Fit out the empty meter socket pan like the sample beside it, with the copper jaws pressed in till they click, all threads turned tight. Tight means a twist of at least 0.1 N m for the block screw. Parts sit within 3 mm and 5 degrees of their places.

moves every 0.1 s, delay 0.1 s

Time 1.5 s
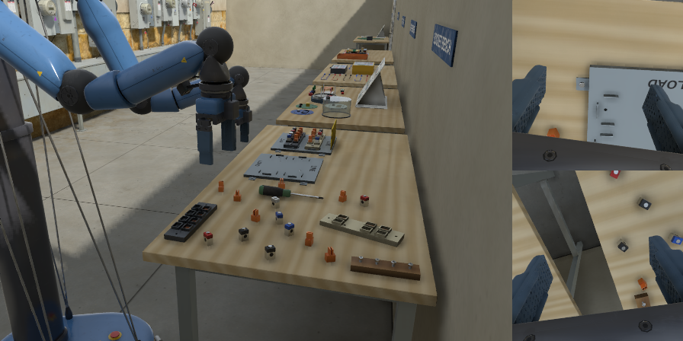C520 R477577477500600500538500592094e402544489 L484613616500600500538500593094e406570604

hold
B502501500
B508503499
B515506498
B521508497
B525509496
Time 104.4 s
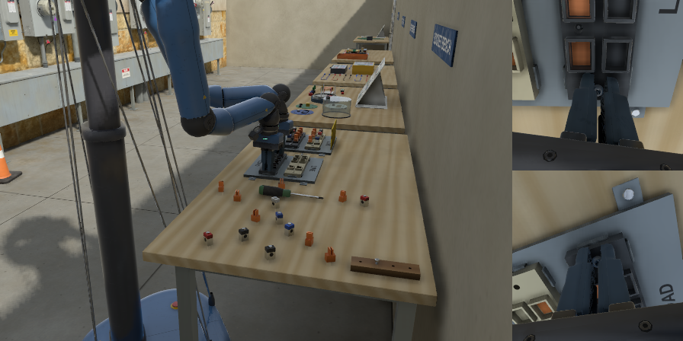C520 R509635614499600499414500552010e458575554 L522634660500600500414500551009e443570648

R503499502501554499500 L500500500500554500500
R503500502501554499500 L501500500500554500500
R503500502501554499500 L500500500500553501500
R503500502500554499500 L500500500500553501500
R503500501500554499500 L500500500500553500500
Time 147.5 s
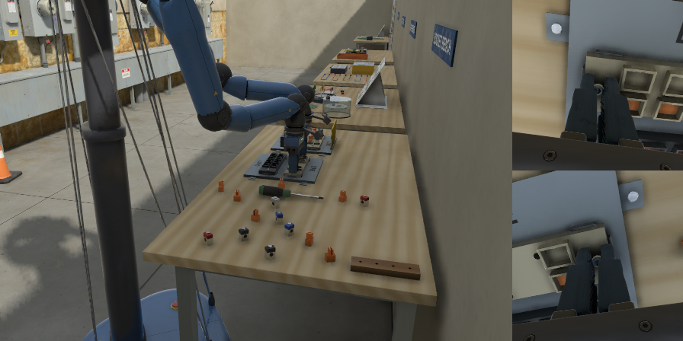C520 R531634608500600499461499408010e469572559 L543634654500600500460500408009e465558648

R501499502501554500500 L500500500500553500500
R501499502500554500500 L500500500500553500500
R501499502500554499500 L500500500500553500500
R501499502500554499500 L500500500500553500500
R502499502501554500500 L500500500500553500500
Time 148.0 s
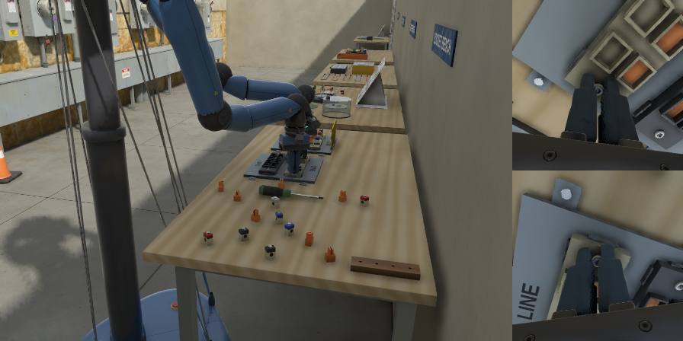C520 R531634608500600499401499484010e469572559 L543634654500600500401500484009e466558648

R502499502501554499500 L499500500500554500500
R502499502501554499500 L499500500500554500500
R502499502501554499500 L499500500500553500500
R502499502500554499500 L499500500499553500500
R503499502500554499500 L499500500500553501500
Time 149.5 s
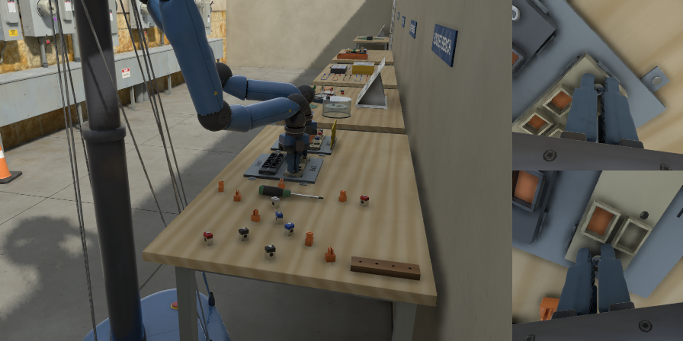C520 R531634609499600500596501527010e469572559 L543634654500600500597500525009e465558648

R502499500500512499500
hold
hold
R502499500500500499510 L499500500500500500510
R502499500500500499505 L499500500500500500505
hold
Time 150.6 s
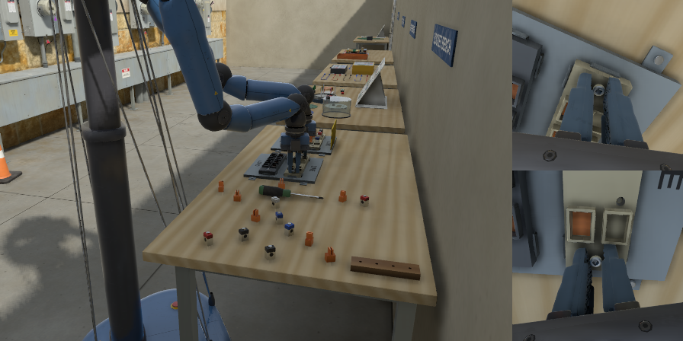C520 R531634609500600500600500499015e469572559 L543634654500600500600500498014e465558648

R500497500 L501497500
R500492500 L500492500
R500491500500488500500 L500491500500488500500
R500495500500467500500 L500495500500466501500
R500499500500452500500 L500498500500451500500
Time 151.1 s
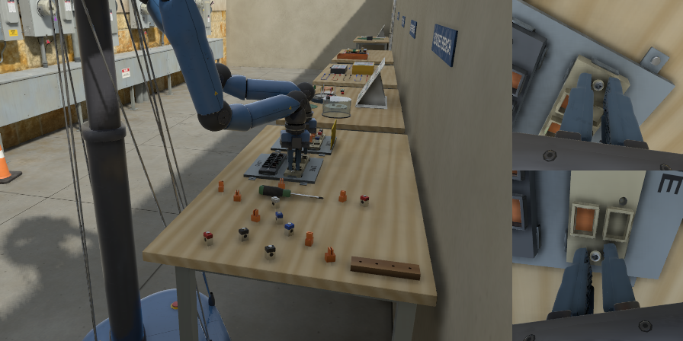C520 R532632609500600500599500513015e469572559 L543632654500600500599500512014e465559648

R500500500500448500500 L500499500501447500500
R500500500500447500500 L500500499500447500500
R499500500500447500500 L501499499500447500500
R499500500500447500500 L500500500500447500500
R500499500500447500500 L500500500500447500500
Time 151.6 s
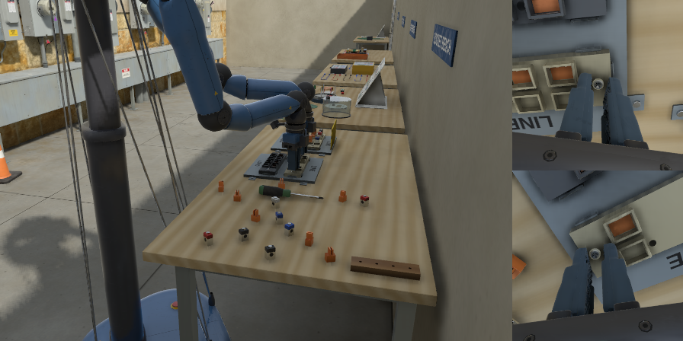C520 R531632609500600500543500590015e469572559 L543631654500600500543500590014e465559648

R500499500500446500500 L499500500500447500500
R500500499500446500500 L500499500500447500500
R500500499500447500500 L500500500500446500500
R500500500500447500500 L500500500500446500500
R500500500500447500500 L499500500500447500500
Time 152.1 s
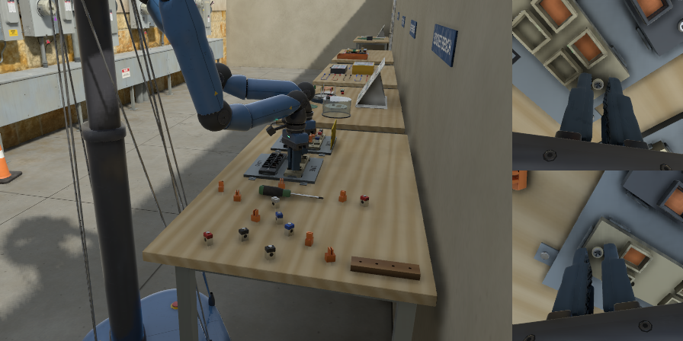C520 R532632608500600500446499584015e469572559 L543632654500600500446500584014e465559648

R499499500500446500500 L500499500500447500500
R499499500500446500500 L500499500500447500500
R500500500500447499500 L500499500500447499500
R500500500500447499500 L499500500500447500500
R500500500500447500500 L500500500500446500500
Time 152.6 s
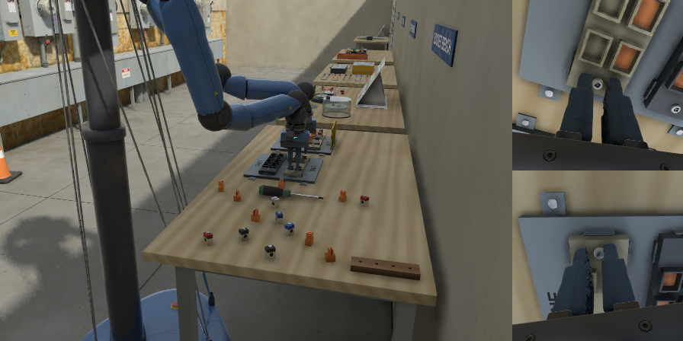C520 R531632608500600500400500499015e469572559 L543631654500600500400500499014e465559648

R500500500500447500500 L500500500500446500500
R500499500500447500500 L500500500500447500500
R500499500500447500500 L500500500500447500500
R500499500500447500500 L500499500500447500500
R499503500500459499500 L500502500500459500500
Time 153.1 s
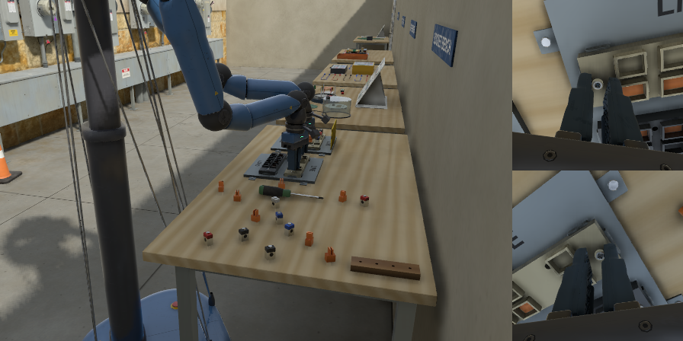C520 R532632609500600500448500415015e469572559 L543632654500600500448500415014e465559648

R499508500500480499500 L500507500500480500500
R500508500 L499508500
R500504500
L500501500
hold
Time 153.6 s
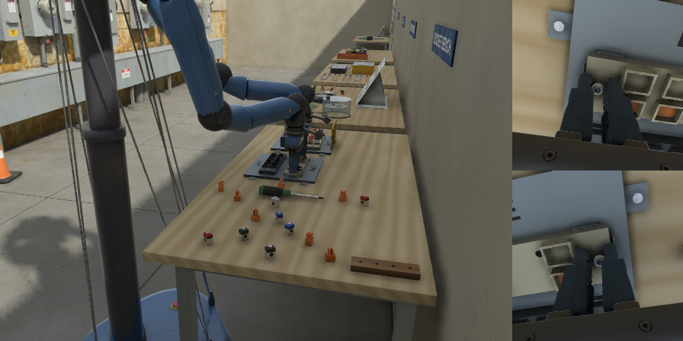C520 R531634609500600500473500404015e469572559 L543634654500600500473500404014e465558648

R500499500500500500486 L499500500500500500486
hold
hold
hold
hold
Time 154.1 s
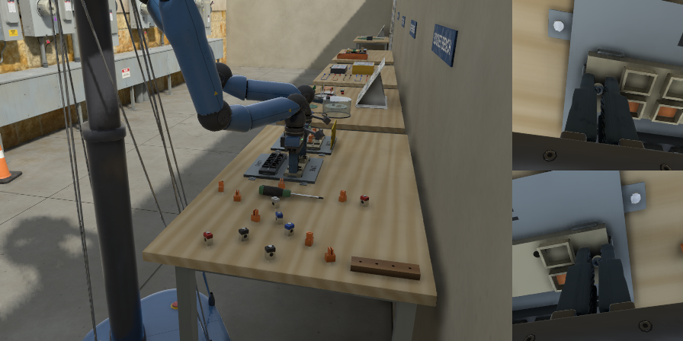C520 R531634608500600499473499404010e469572559 L543634654500600500473500404009e465558648

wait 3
R500500501500522500500 L500500499500523500500
R500500501500545500500 L500500499500545500500
R501500501501553500500 L500500499500552500500
R501500502501554500500 L500500499500554500500
R501500502500554500500 L500500499500554500500
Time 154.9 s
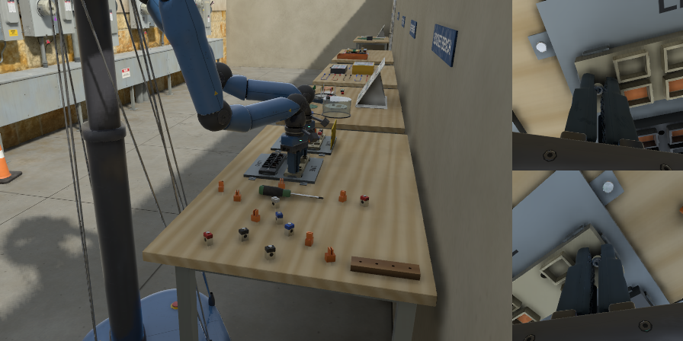C520 R531634608500600499428499430010e469572559 L543634654500600500428500430009e465558648

R501500502500554499500 L500500499500553500500
R501500502501554499500 L500500499499554500500
R501500502501554499500 L500500499499554500500
R502500502501554499500 L499500499500554500500
R502500502501554499500 L499500499500554500500
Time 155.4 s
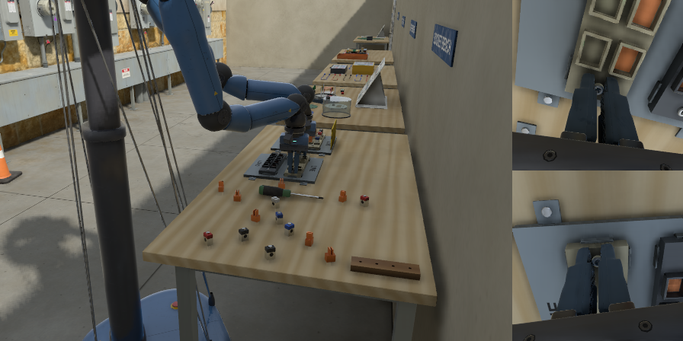C520 R531634608499600499403500524010e469572559 L543634654500600500403500524009e465558648

R502500502500554499500 L499500499499554501500
R503500502500554499500 L499500499500553501500
R503500502501554499500 L499500499500554501500
R503500502501554499500 L499500499500554501500
R503500501500554499500 L499500499500553501500
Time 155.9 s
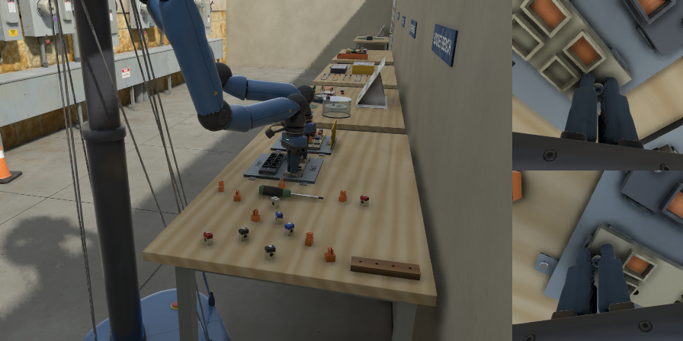C520 R531634608499600499459500591010e469572559 L544634654501600500459500591009e466558648

R503500501500554499500 L499500500500554501500
R503500501500554499500 L499500500500554501500
R503500501500554499500 L499500500500554501500
R503500500500555499500 L499500500500554500500
R503500500500555499500 L499500500500554500500
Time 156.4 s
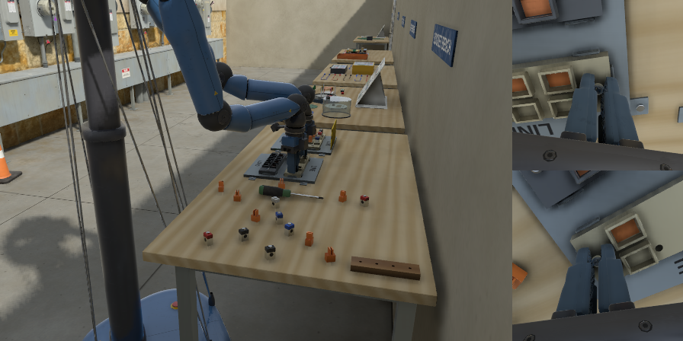C520 R531634608499600500564501577010e469572559 L544634654500600500564500577009e466558648

R503500500499554499500 L499500500500553501500
R502500500499550499500 L499500500500549500500
R502500500500532499500 L499500500500532500500
R502500500500512499500
hold
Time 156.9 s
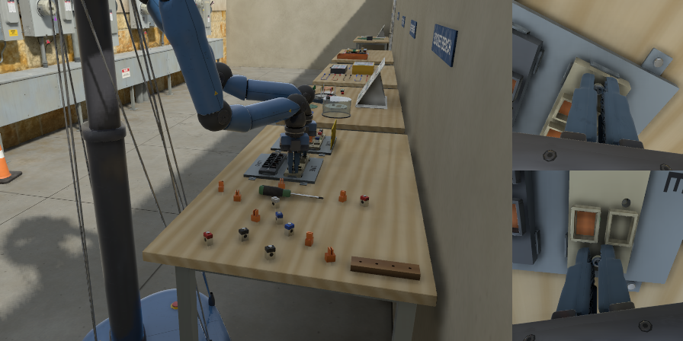C520 R531634609499600500600501501010e469572559 L543634654500600500600500501009e465558648

hold
R502500500500500499510 L499500500500500500510
R502500500500500499504 L499500500500500500505
hold
hold
hold
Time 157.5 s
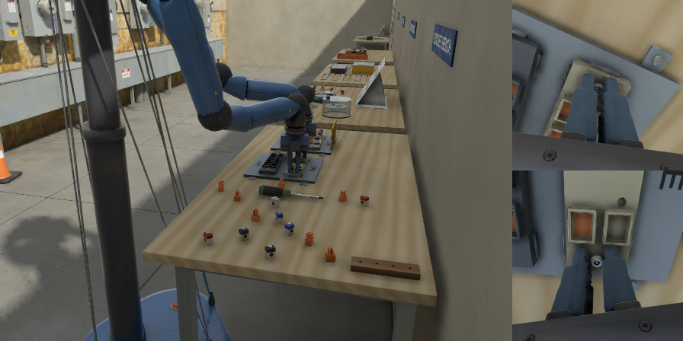C520 R531634609500600500600500499014e469572559 L543634654500600500600500499012e465558648

hold
R500499500 L500499500
R500494500 L501494500
R500489500500497500500 L501490500500496500500
R500492499500478500500 L500492500500477500500
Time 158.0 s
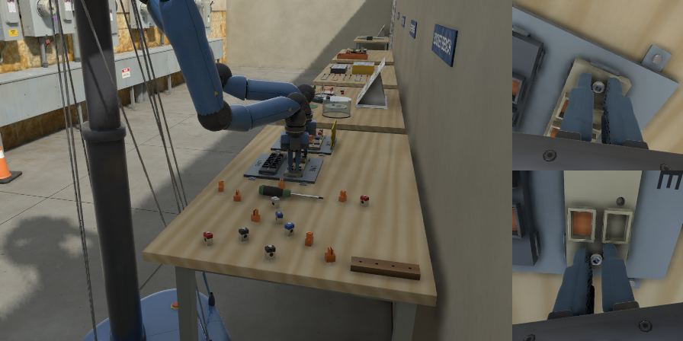C520 R531633609500600500600500499014e469572559 L543633654500600500600500500014e465558648

R500497499500457500500 L499497500500458500500
R500500500500449500500 L500499500500449500500
R500500501500447500500 L500500500500447500500
R500500500500447500500 L501500500500447500500
R500500500500447500500 L500500500500447500500
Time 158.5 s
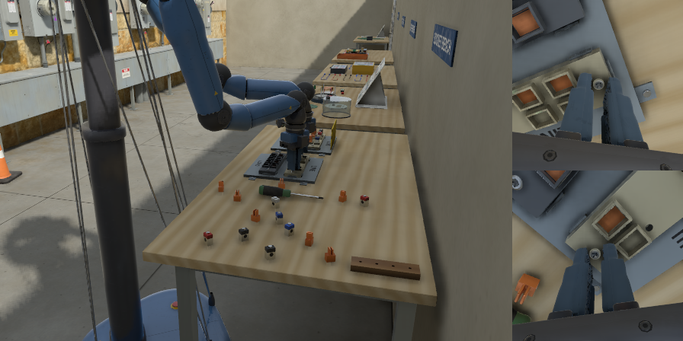C520 R532632609500600500568500573014e469572559 L543632654500600500568500574014e465559648

R499500500500446500500 L500499500500447500500
R499499500500446500500 L500499500500447500500
R500499500500447500500 L500499500500446500500
R500500500500447500500 L500500500500446500500
R500500500500447500500 L500500500500447500500
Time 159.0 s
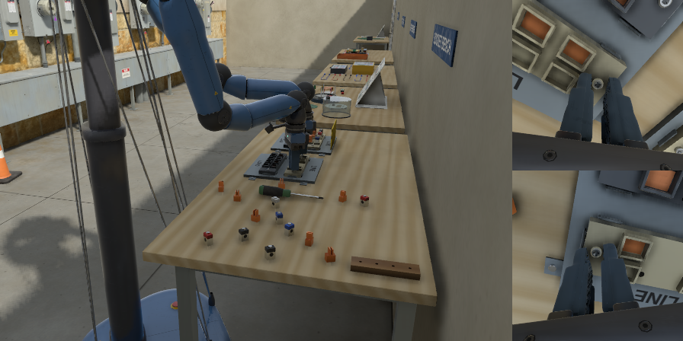C520 R531631609500600500474500596014e469572559 L543631654500600500473500596014e465559648

R500500500500447500500 L500500500500447500500
R500500500500447500500 L500500500500447500500
R500499499500447500500 L500499500500447500500
R500499499500447500500 L499499500500447500500
R499500500500447500500 L499500500500447499500
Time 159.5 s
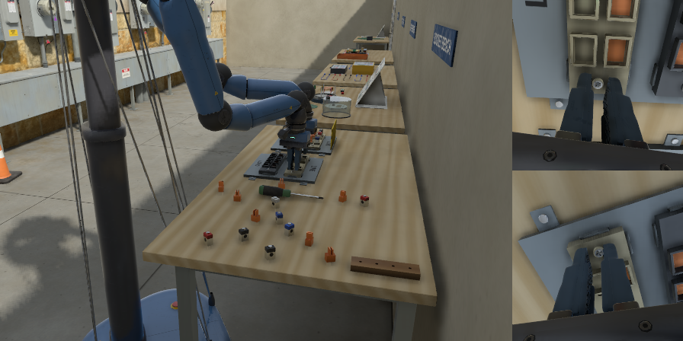C520 R532631608499600500404499529014e469572559 L543631654500600500404500529014e465558648

R499500500500446500500 L500500500500447499500
R500500500500446499500 L500499500500447500500
R500500500500447499500 L500499500500447500500
R500499500500447500500 L500500500500447500500
R500499500500447500500 L500500500500447500500
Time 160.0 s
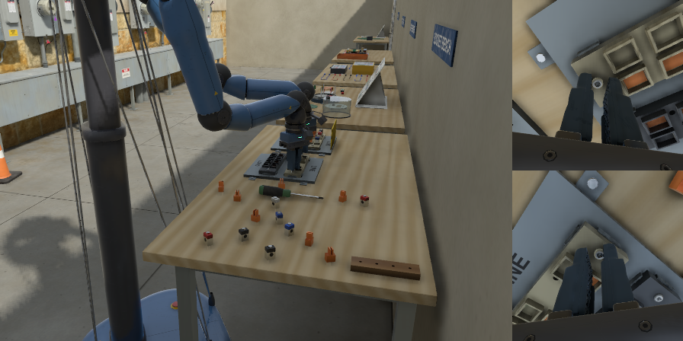C520 R531632608500600500425500434014e469572559 L543631654500600500425500434014e465559648

R500501500500451500500 L500501500500451500500
R500506500500469500500 L500505500500469500500
R500509500 L499509500500489500500
R500507500 L499507500
R499503500500500500500
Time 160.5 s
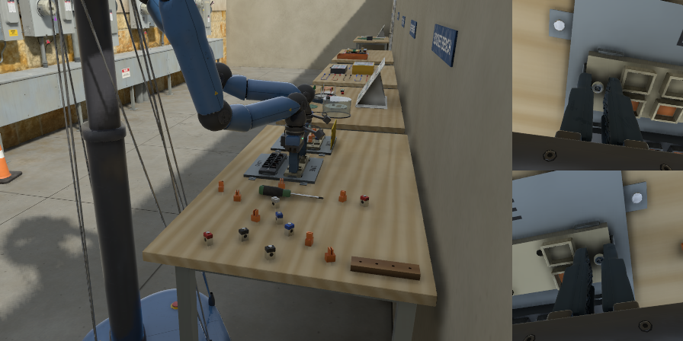C520 R531634608500600500473500404014e469572559 L543634654500600500474500404014e465558648

R500500500
R500499500500500500486 L499500499500500500486
hold
hold
hold
R500500501
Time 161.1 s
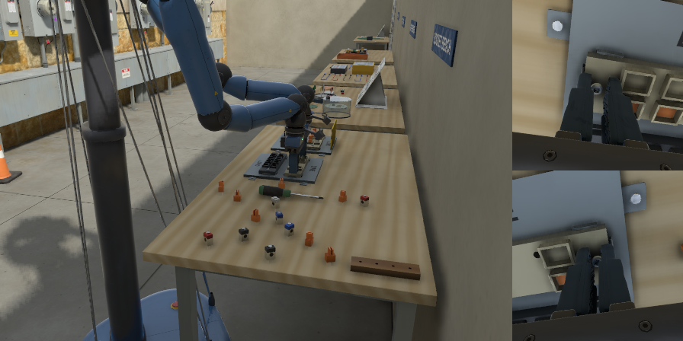C520 R531634608500600499473499404010e469572559 L543634654500600500473500404014e465558648

hold
hold
hold
R500500501500523500500 L500500500500523500500
R500500501500545500500 L500500500500545500500
R500500502500553500500 L500500499500553500500
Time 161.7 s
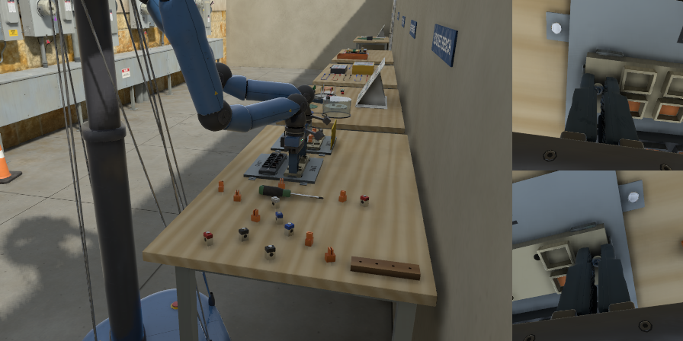C520 R531634608500600499461499408010e469572559 L543634654500600501461501408009e465558648

R500500502500554499500 L500500499500553500500
R501500502501554499500 L500500499499553500500
R501500502501554500500 L500500499499554500500
R501500503501554500500 L500500499500554501500
R501500503501554499500 L500500499500554501500
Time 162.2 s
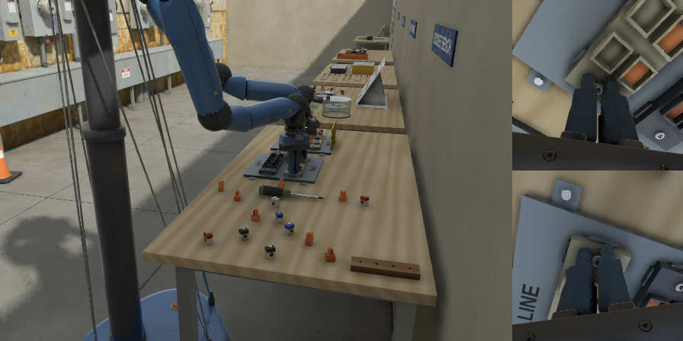C520 R531634608499600499401499484010e469572559 L543634654501600500401501484009e465558648

R502500503501554499500 L499500499500553500500
R502500503501554499500 L499500499499553500500
R502500503501554499500 L499500499499554500500
R503500502501554499500 L499500499500554501500
R503500502500554499500 L499500499500554501500
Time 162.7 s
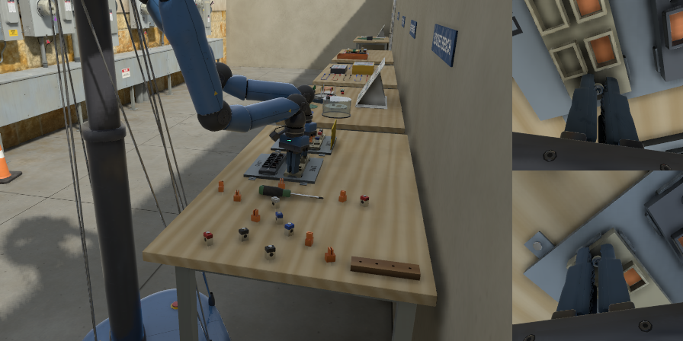C520 R531635608499600499427500568010e469572559 L543634654500600500427500568009e465558648

R503500502500554499500 L499500499500554500500
R503500502500554499500 L499500500500554501500
R503500501500554499500 L499500500500553501500
R504500501500554499500 L499500500500553501500
R503500501500554499500 L499500500500553501500
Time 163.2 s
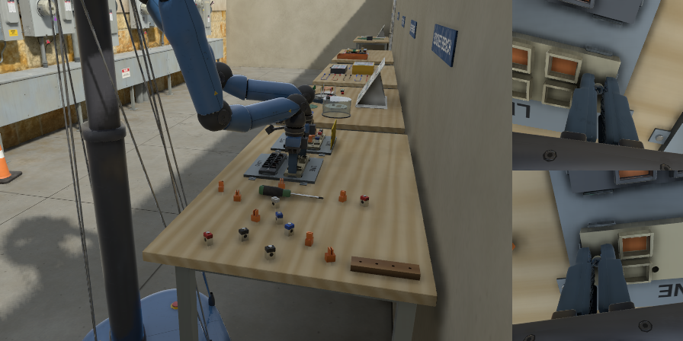C520 R531635608499600500529500596010e469572559 L544634654500600500530500596009e466558648

R503500500500554499500 L499500500500553500500
R503500500500555499500 L499500500500554500500
R503500500499556499500 L499500500500555500500
R503500500499551499500 L499500500500550500500
R500500500500498500500 L500500500499500500500
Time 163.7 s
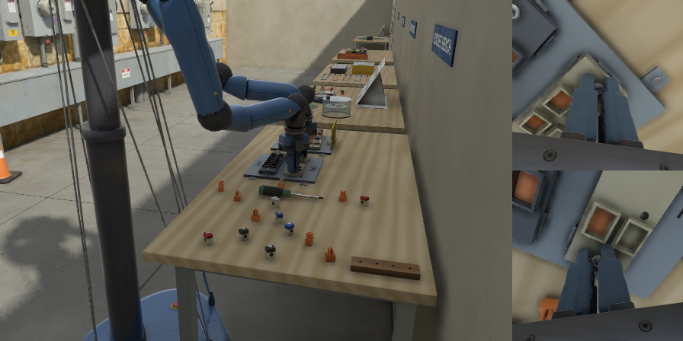C520 R531635609499600500595501531010e469572559 L543634654500600501595500532010e466558648

hold
L501500500500500500500
hold
hold
R500500500500518500500 L501500500500518499500
